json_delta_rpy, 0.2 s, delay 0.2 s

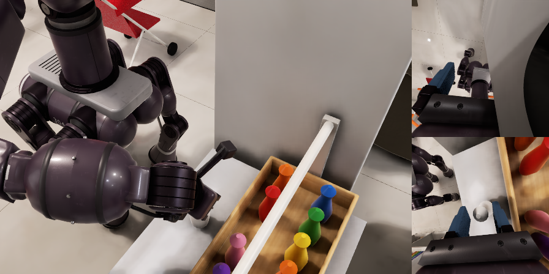R 678 -311 100, -10 53 -84, 99 -6 -15, 46. L 523 86 298, 0 0 -100, 0 -100 0, 94. Camera 927 -657 731, -37 56 -74, 84 54 -1

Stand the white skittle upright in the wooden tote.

{"right": {"position": {"x": 0.6, "y": 0.8, "z": -1.4}, "rotation": {"roll": -0.1, "pitch": -1.5, "yaw": -7.4}, "grip": 0.60}, "left": {"position": {"x": 0.0, "y": -0.2, "z": 0.0}}}
